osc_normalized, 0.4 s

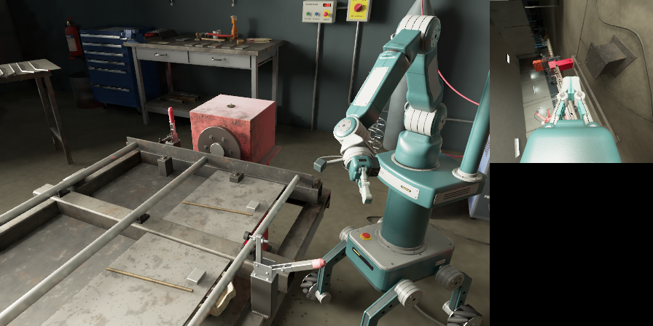R 557 367 1029, 37 86 -35, -15 -32 -94, 0. Base. Camera 1033 882 1460, -31 -83 -46, -93 36 -2

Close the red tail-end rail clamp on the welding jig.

[0.000, 0.000, 0.000, 0.000, 0.000, 0.000, 1.00, 0.330, 0.296, -0.094]
